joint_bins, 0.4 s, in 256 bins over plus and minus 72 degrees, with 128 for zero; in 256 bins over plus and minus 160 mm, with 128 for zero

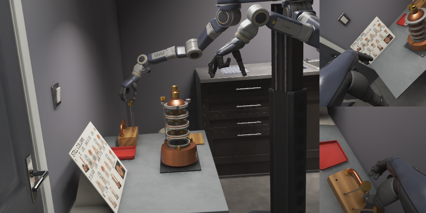R joints 75 57 -58 32 80 -51 -58, 459 -660 250, 4 -1 -100, 99 -10 4, 42, tips 15 18 124, 24 76 126, 6 75 125, -10 40 66, -22 40 59. L joints 59 71 -67 92 85 -79 -23, 514 228 491, 0 0 -100, -64 77 0, 96, tips 15 12 123, 24 -106 124, 6 -106 125, -10 -41 66, -21 -39 60. Torso joints 809. Base. Camera 1533 1309 753, -53 -81 -24, -83 56 -8

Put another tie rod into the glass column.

124 127 132 119 131 131 120 113 128 128 128 128 128 128 128 128 128 128 128 128 128 128 128 128 128 128 128 128 128 128 255 128 128 128 128 128 128 128 128 128 128 128 128 128 128 128 128 128 128 128
